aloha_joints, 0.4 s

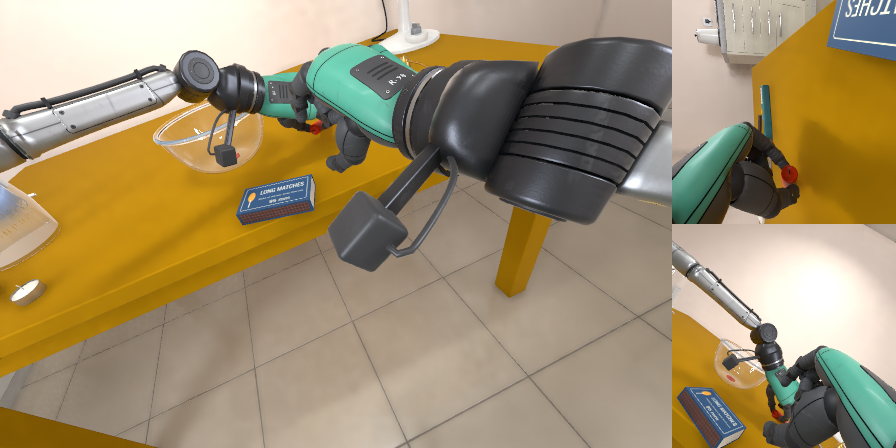R joints 104 20 -69 115 -152 36 -131, 546 210 865, 37 68 -64, 30 56 77, 29, tips 15 16 125, 16 77 125, 6 43 74, -10 41 66, -21 39 60. L joints -17 113 46 92 121 -31 -79, 740 344 783, 68 22 -70, -31 95 0, 8, tips 15 -31 125, 15 -64 125, 7 -44 71, -10 -41 63, -21 -39 57. Torso joints 6. Camera 308 44 992, 60 46 -66, 41 -88 -24
[-0.295, 1.978, 0.804, 1.607, 2.118, -0.545, -1.377, 0.08, 0.015, -0.031, 0.125, 0.015, -0.064, 0.125, 0.007, -0.044, 0.071, -0.010, -0.041, 0.063, -0.021, -0.039, 0.057, 1.812, 0.357, -1.199, 2.004, -2.661, 0.621, -2.287, 0.31, 0.015, 0.016, 0.125, 0.016, 0.077, 0.125, 0.006, 0.043, 0.074, -0.010, 0.041, 0.066, -0.021, 0.039, 0.060, 0.006]

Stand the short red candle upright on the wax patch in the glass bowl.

[-0.316, 2.046, 0.835, 1.509, 2.196, -0.659, -1.388, 0.00, 0.015, -0.039, 0.123, 0.016, -0.056, 0.123, 0.007, -0.044, 0.069, -0.010, -0.041, 0.061, -0.021, -0.040, 0.056, 1.812, 0.357, -1.199, 2.004, -2.661, 0.621, -2.287, 0.31, 0.015, 0.016, 0.125, 0.015, 0.077, 0.126, 0.006, 0.043, 0.075, -0.010, 0.040, 0.066, -0.022, 0.039, 0.060, 0.006]
